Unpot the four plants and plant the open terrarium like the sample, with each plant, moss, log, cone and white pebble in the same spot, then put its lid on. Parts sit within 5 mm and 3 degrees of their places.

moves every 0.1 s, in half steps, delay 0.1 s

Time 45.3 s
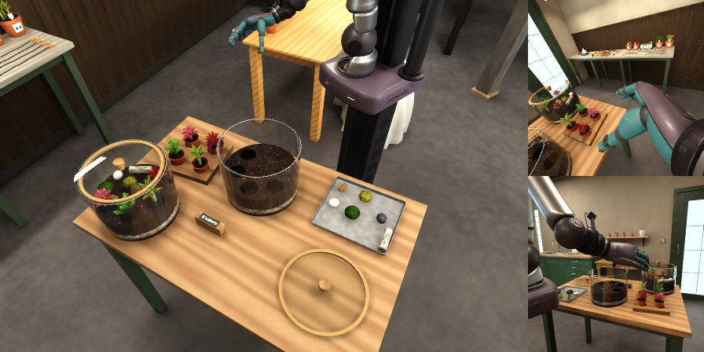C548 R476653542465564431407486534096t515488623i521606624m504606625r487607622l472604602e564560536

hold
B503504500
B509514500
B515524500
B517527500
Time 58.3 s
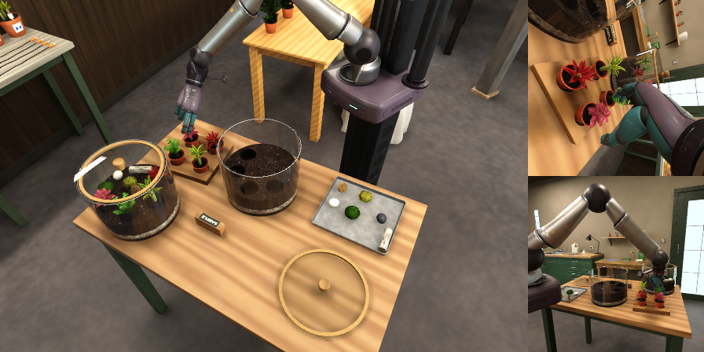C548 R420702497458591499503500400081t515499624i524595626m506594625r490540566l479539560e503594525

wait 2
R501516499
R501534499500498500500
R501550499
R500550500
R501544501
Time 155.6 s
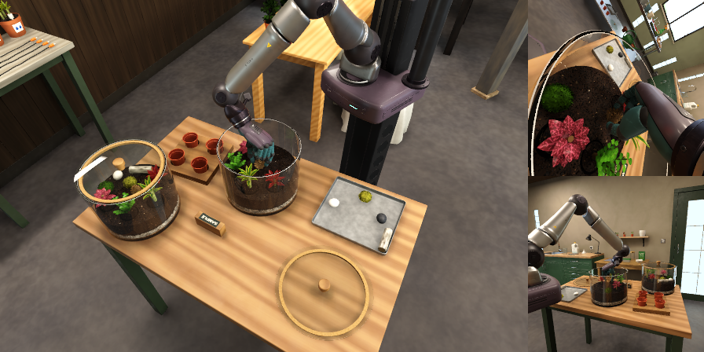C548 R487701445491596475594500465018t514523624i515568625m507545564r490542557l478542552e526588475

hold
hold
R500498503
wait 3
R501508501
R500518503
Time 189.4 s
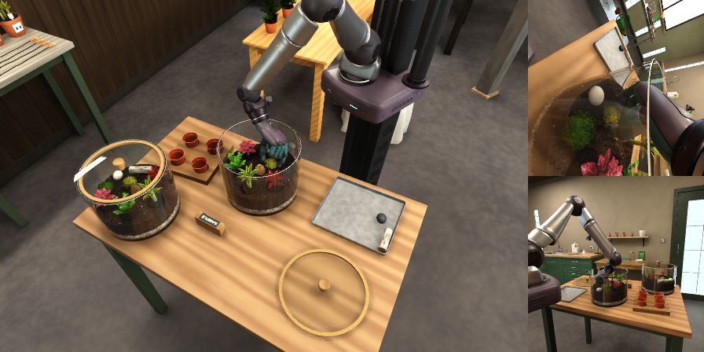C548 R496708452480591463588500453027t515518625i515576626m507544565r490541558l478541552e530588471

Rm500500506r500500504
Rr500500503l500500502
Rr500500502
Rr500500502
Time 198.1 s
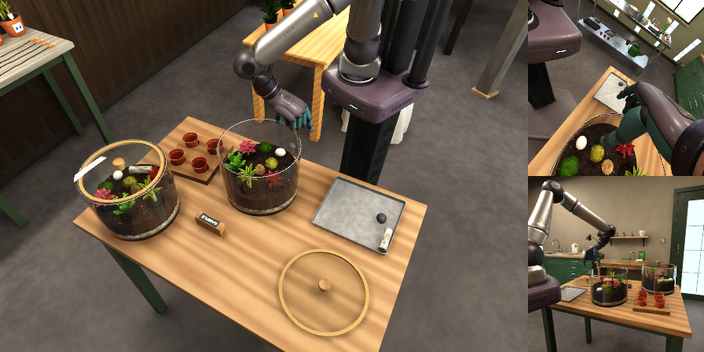C548 R515669452506599516592500462059t515496624i515597626m506544574r490540566l478539560e555574475

R574510436494454500500
R579522429494456500500
R582530426493456501500
R584536423493456501500
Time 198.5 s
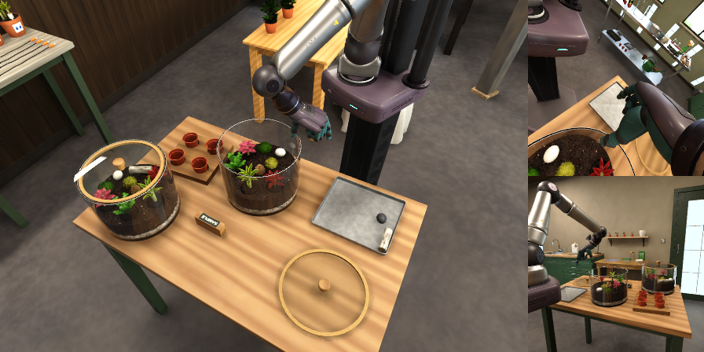C548 R528671440502599514599499488060t515496624i515597626m506544574r490540566l478539560e560574473

R586538422494454500500
R587540420494454500500
R587540420496456499500
R589540422493456498500
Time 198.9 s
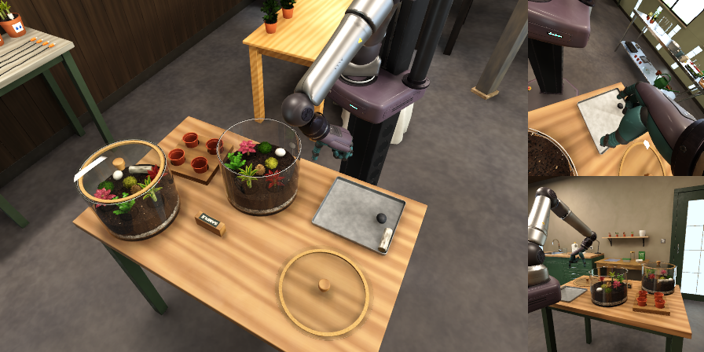C548 R542678426499599511599500515060t515496624i515597626m506544574r490540566l478539560e566578467

R587538423493456498500
R587538420493454498500
R587538420494454497500
R587540420494454497500
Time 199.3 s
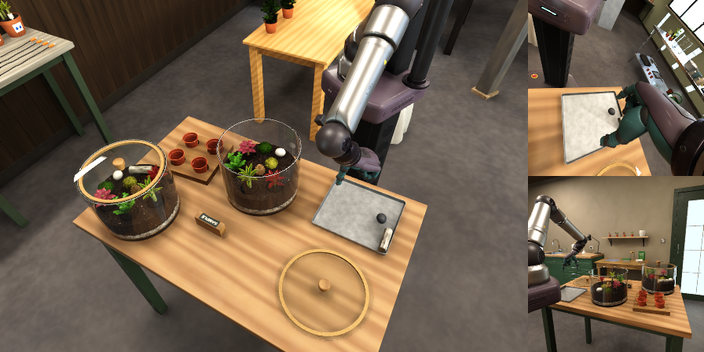C548 R557685412497600507591500541060t515496624i515597626m506544574r490540566l478539560e571585458

R584542423494456497500
R579546429494456497500
R572554436496456496500
R560564447496454496500
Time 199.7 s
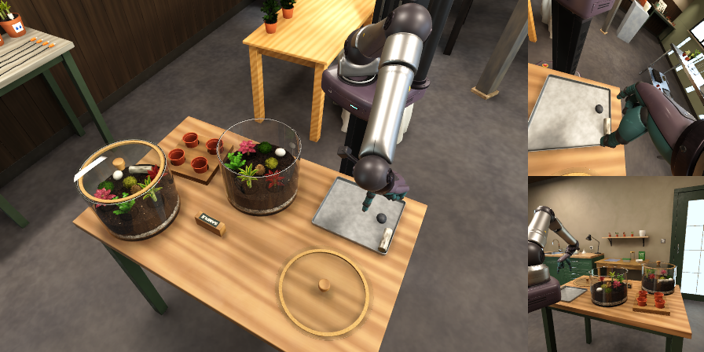C548 R571693398497600504577500563060t515496624i515597626m506544574r490540566l478539560e576596449

R547576457496454496500
R536584468496456496500
R524586479496460496500
R516574490496468496500e524568476
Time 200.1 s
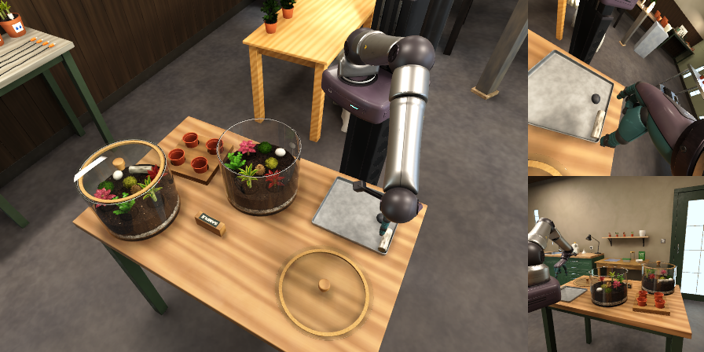C548 R579706390499600502558499582060t515496624i515597626m506544574r490540566l478539560e580611441

R507556499496476499500e528550486
R501532501e523532492
R500514503
hold
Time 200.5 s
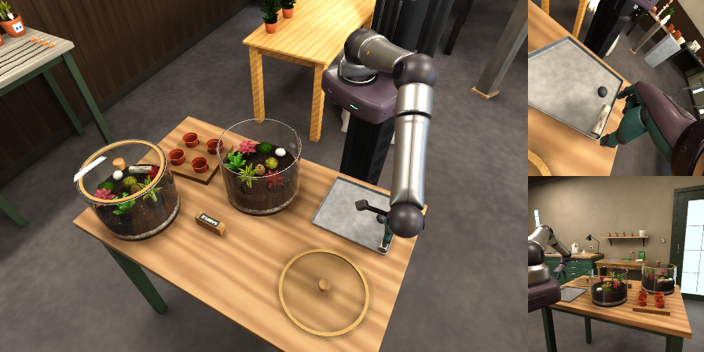C548 R581715389500600500546500589060t515496624i515597626m506544574r490540566l478539560e584620438

hold
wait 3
R500514503
R500532503
R501548504
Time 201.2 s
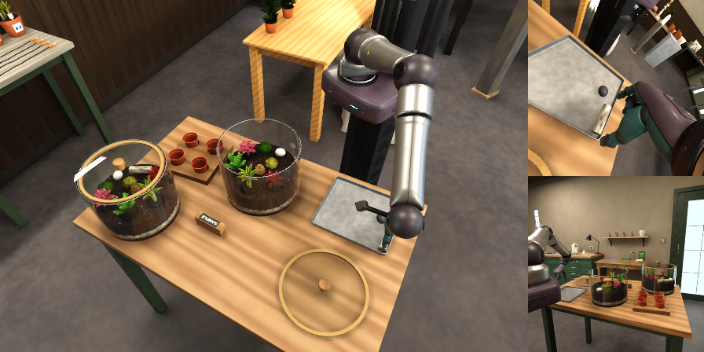C548 R581717389500600500546500589060t515496624i515597626m506544574r490540566l478539560e585621438

R501550501
R501542504
R500532503
R500518503500498500500
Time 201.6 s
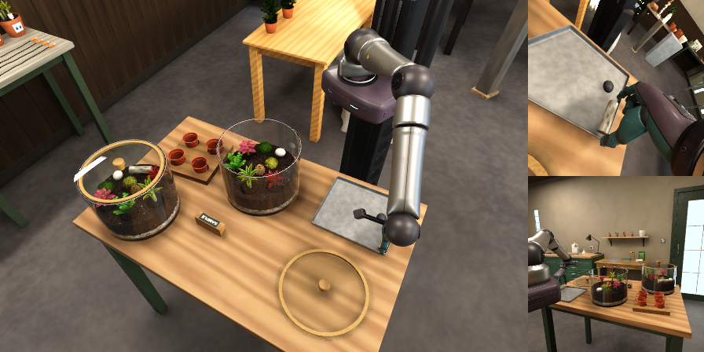C548 R581725389500600500546500589060t515496624i515597626m506544574r490540566l478539560e584627436

hold
hold
Rt500506500i500496499
hold
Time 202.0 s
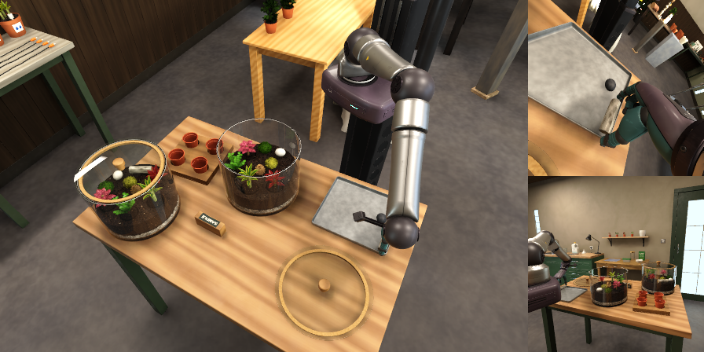C548 R581727389500600500546500589059t515496624i515597626m506544574r490540566l478539560e584629436

Rt500505500i500496500
Rt500505500i500494500
Rt500505500i500494500
Rt500505500i500495500
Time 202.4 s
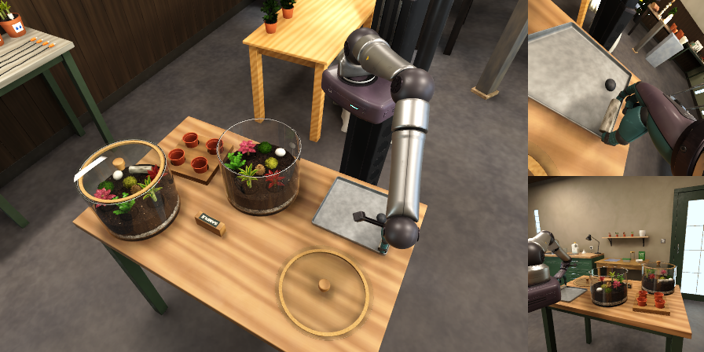C548 R581727389500600500546500589049t515503624i515590625m506544574r490540566l478539560e584629436

Ri500497501
Rt500509501i500493501m500500497r500501498l501500498
R501496504t501511501i501490501r500500497
R501488504m501500497l501501497
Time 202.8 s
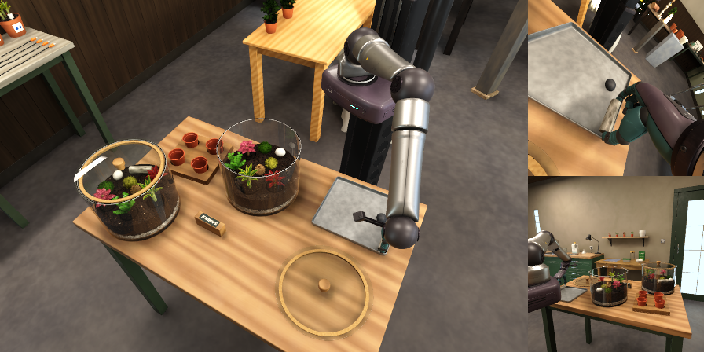C548 R581727389500600500546500589048t515504624i515590626m506544573r490541565l479539559e584629436

R500476503i501490500m501500497r500500497
R500462503t500510500i500489500m500500497r500500497l501500498
R500454503m500500497r500500497l500500498
R500454503
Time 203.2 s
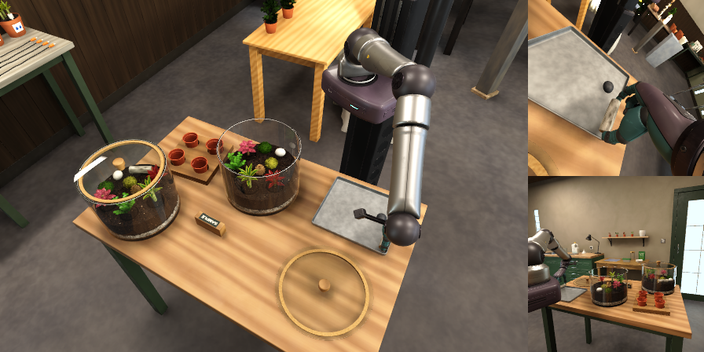C548 R581723389500600500546500589047t515504625i515590626m506544569r490540561l479540556e585627437

R500460503m500500497r500501497l500500498
R500474503
Rm500500497r500501497l500501498
hold
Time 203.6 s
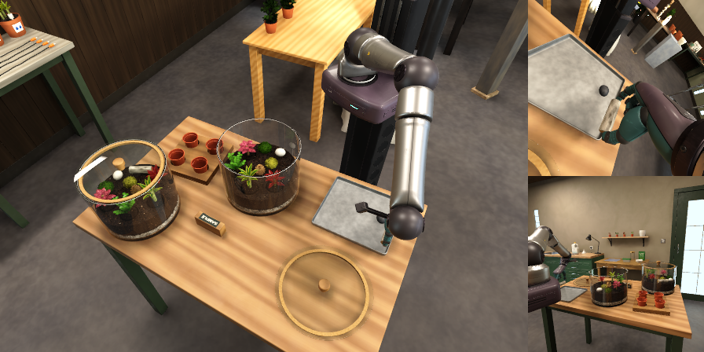C548 R581717389500600500546500589047t515504625i515589626m506544566r490541558l479540553e585622438

Rm500501498r500501498l500501498
hold
R500496503500502500500
R500486503500508500500m500501499r499502499l500501499
R499472504500516500500
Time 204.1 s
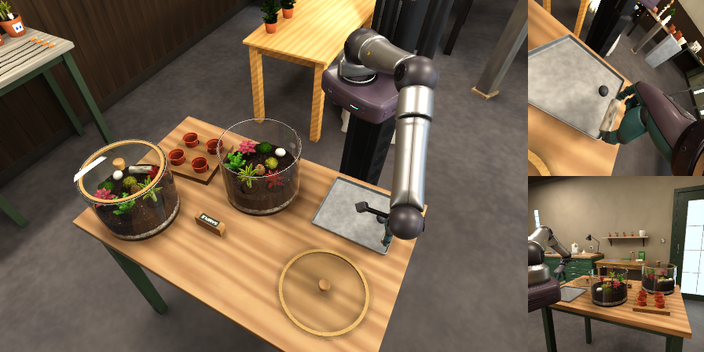C548 R581717389500600500546500589048t515504625i515589626m506545563r490542556l478541551e585622438

R494456508499528499500
R487446513500536500500
R480442520500542500500
R471444525500544500500
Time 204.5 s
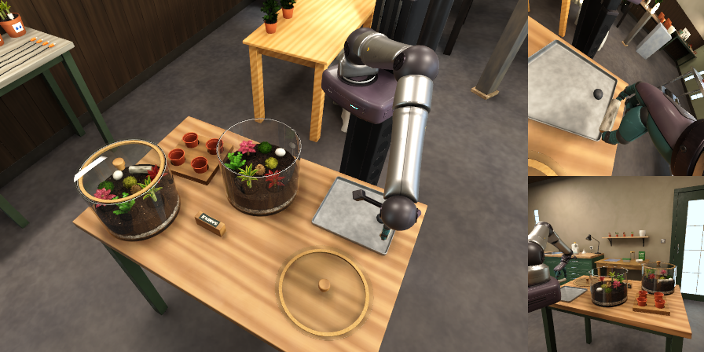C548 R580711390500600500557500582048t515504625i515589626m506546563r490543555l478542551e584616440

R464450532500546500500
R456454538500546500500
R450458543500546500500
R449462545500546500500
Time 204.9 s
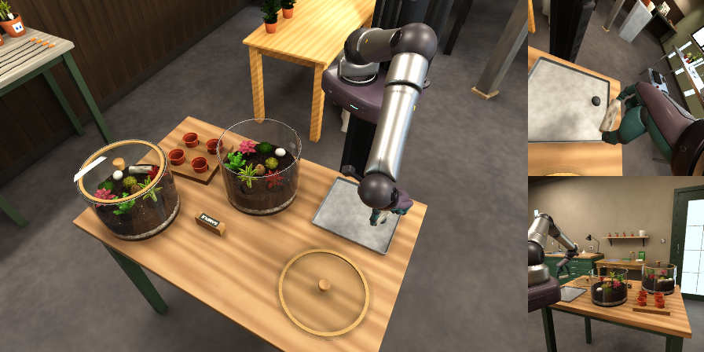C548 R573701395500600500579500561048t515504625i515589626m506546563r490543555l478542551e580605444

R447462546500546500500
R447462546500546500500e470446538
R446462545500546500500
R446462545500544500500
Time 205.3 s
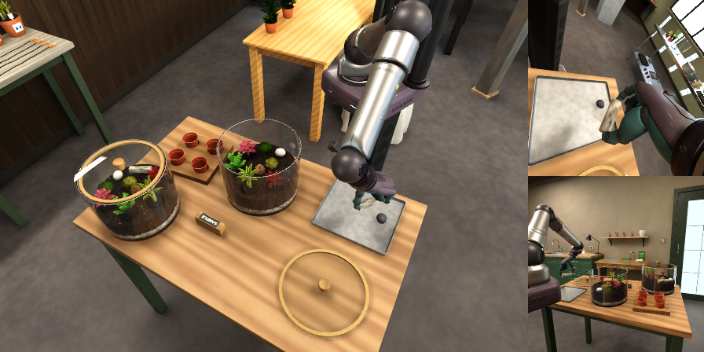C548 R564695402500600500593500537048t515504625i515589626m506546563r490543555l478542551e576595450

R446462545500544500500
R447462546500546500500
R447462546500546500500
R447462546500546500500
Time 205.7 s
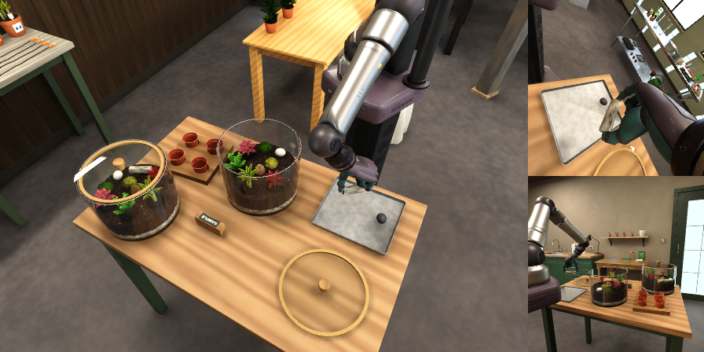C548 R555689409500600500599500511048t515504625i515589626m506546563r490543555l478542551e572587457

R447462546500546500500
R447464546500546500500
R447462546500546500500
R447462546500544500500
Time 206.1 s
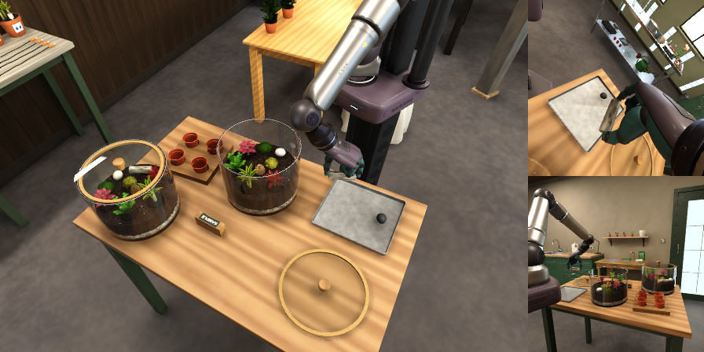C548 R545683417500600500599500484048t515504625i515589626m506546563r490543555l478542551e569580465

R447462546501544501500
R446464545501546501500
R449464545500546500500
R446462545500546500500
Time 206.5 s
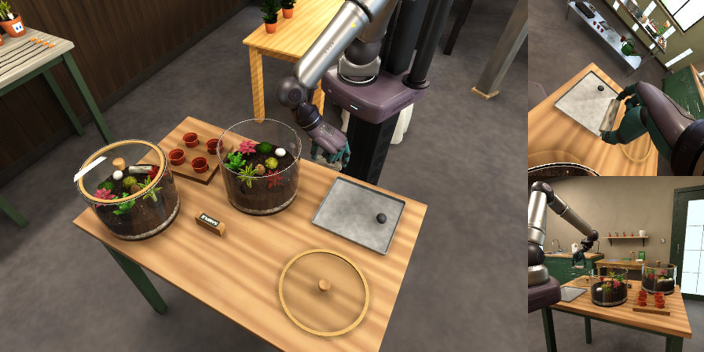C548 R536677424500600500591500458048t515504625i515589626m506546563r490543555l478542551e568574472

R447462546500546500500
R447462546500546500500
R447462546500546500500
R446462545500544500500
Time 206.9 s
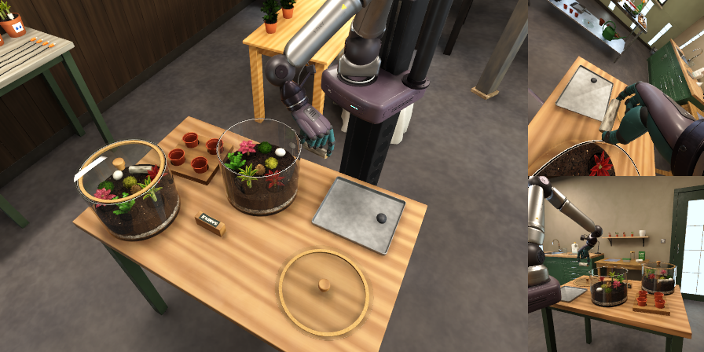C548 R527670431500600500576500435048t515504625i515589626m506546563r490543555l478542551e567570480

R449466545501544501500
R451470542501546501500
R456480540500546500500
R460488536500546500500
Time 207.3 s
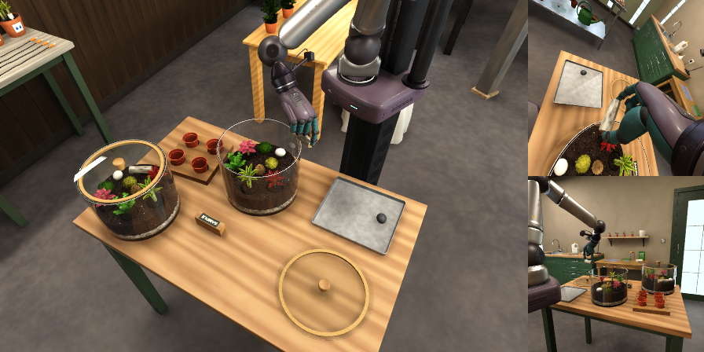C548 R518665438500600500556500417048t515504625i515589626m506546563r490543555l478542551e567566487

R464500532500546500500
R469508528500546500500
R473520524501546501500
R479530521501544501500
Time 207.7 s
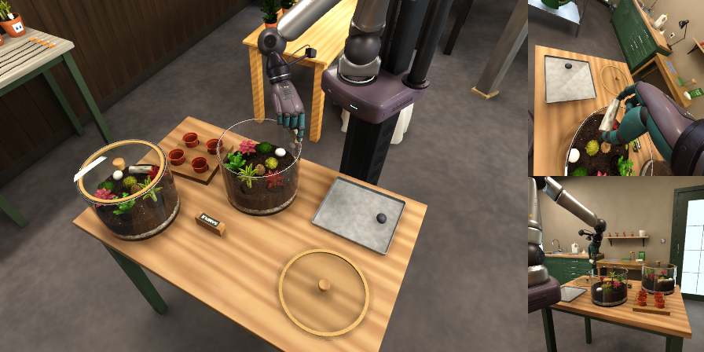C548 R513665443501600500534500406048t515504625i515589626m506546563r490543555l478542551e568564492

R486542514500544503500e506502492
R491552511499544501500
R494564508500536500500
R497574506500526500500
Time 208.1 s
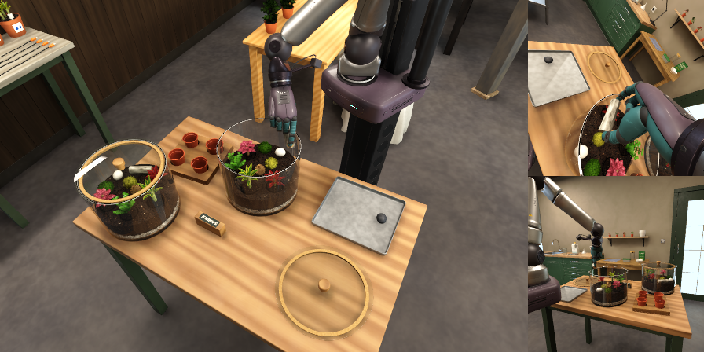C548 R509673445500600500505500400048t515504625i515589626m506546563r490543555l478542551e569564491

R499584504
R500590503
R501592504
R500590503
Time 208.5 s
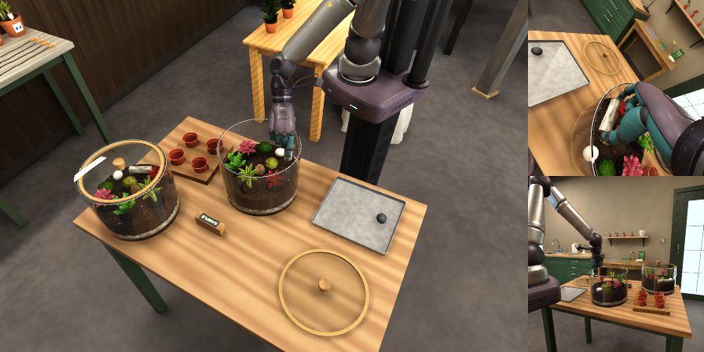C548 R509687446501600501497501400048t515504625i515589626m506546563r490543555l478542551e565569481

R501578504
R501560504
R501536504
hold
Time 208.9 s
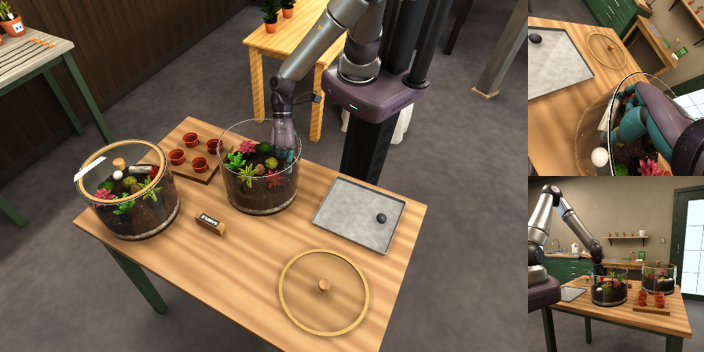C548 R509700446501600501497501400048t515504625i515589626m506546563r490543555l478542551e557576471

hold
hold
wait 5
R499508501e497512486
R496518501
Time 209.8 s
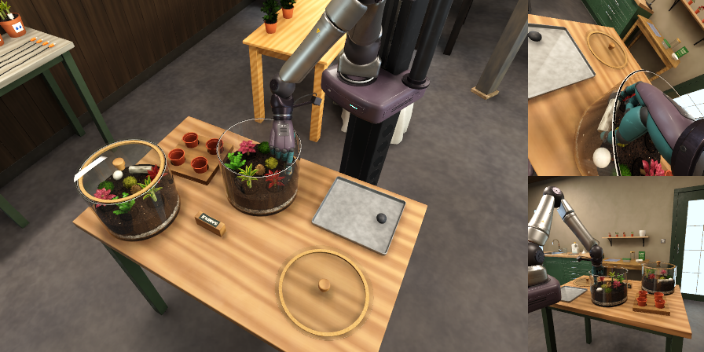C548 R509701446500600500497501400048t515504625i515589626m506546563r490543555l478542551e556578469

R496524501
R497522503t500508500i501492500
Rt500503500i500497500
R501506504499500499500t500499500i500501500
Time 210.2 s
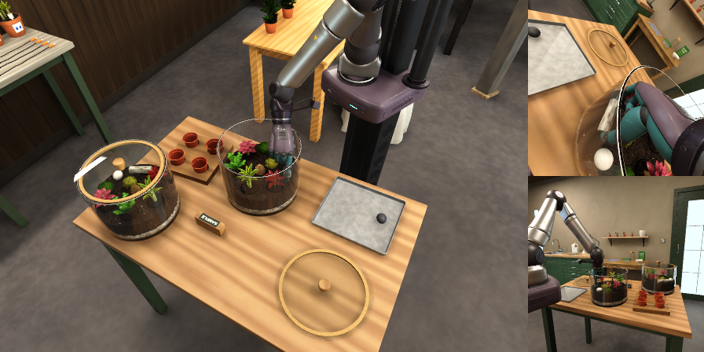C548 R508705446500600501497501400049t515504625i515589625m506546563r490543555l478542551e554581466

Rt500497500i500503500
Rt500495500i500505500
hold
Ri500503500m500499504r500498504l501498503
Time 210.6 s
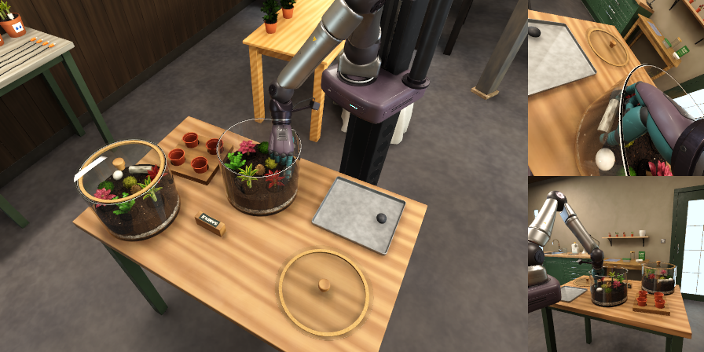C548 R508706446501600500497500400055t515500625i515594625m506546563r490543555l478542551e554582465

Rm500498507l500499503
Rt500499500m500498507r500498507l501498506
Rm500499507r500500504l500499503
Rr500500504
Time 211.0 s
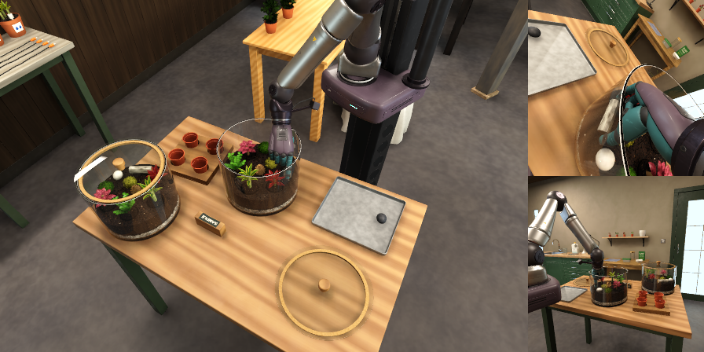C548 R509706446501600500497500400057t515498624i515596625m506543570r490541561l478540555e554582465

Rm500500503l500500502
Rr500500502
Rr500500502
R500494503l501500502
R500476503r500499501
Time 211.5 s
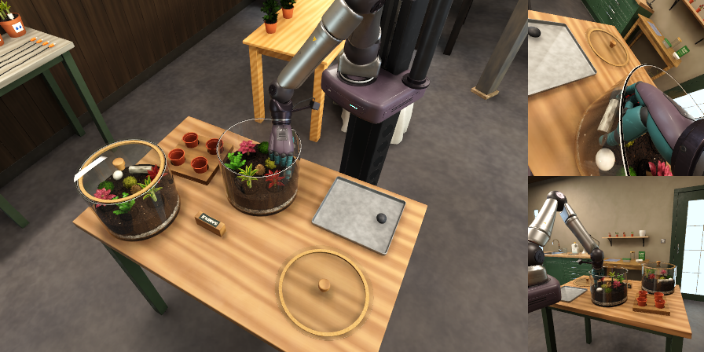C548 R509706446501600500497500400057t515497624i515596625m506543574r490541565l478540558e554582465

R500450503r500499501
R500422503
R500402503
R500392503m500500501
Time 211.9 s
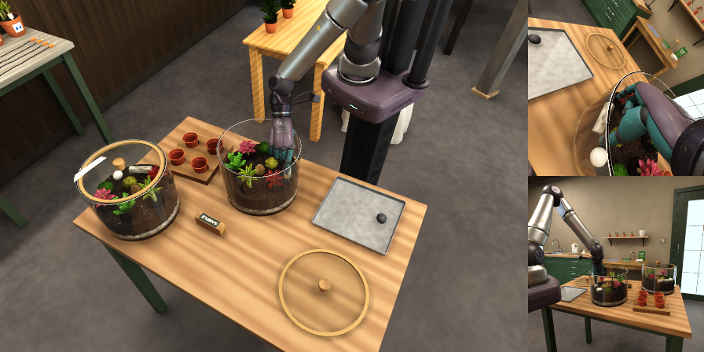C548 R508697446501600500497500400057t515497624i515596625m506543574r490540566l479539559e557577470

R501386501500498500500e557446587
R501384496499490504500
R506384486496478510500t500505500i500494500
R513402462493468513500t500512500i500488500
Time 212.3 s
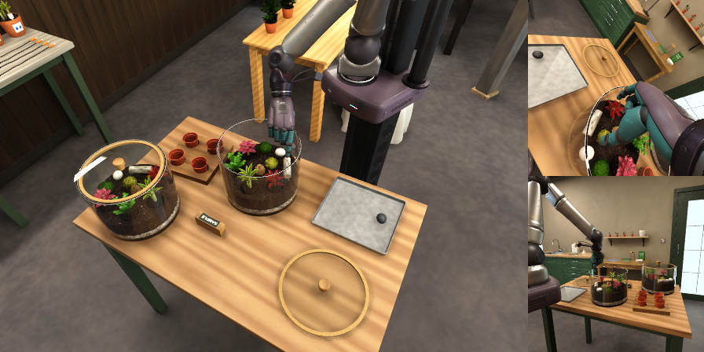C548 R509680445500600500499500400057t515497624i515596625m506543574r490540566l479539559e566567485

R518428438490462515500i500488500
R527468410490462515500t500511500i500495500
R530500390490462515500t500503500i500495500
R534524380490464513500t500503500
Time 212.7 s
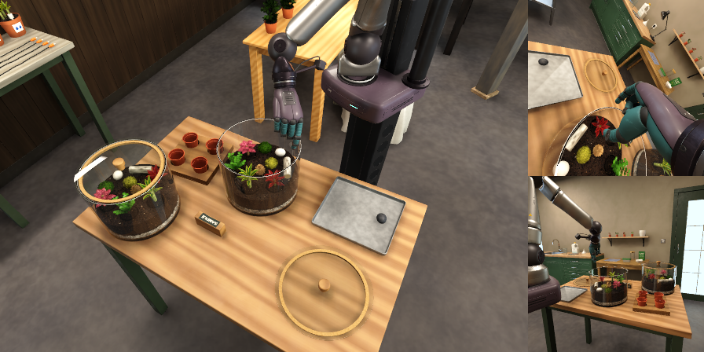C548 R511667433491599493522495403038t515511625i515584625m506543574r490540566l479539559e570564493

R534534377490466513500t501500500i500497500
R533538379490468513500t501506500i501494500m500500498r500500498l500500499
R531538380490468513500t501500500i500498500m500501500r501500500l500499500
R533538382490468513500t500505499i500495499m500500499r500500499l500500499e497548419
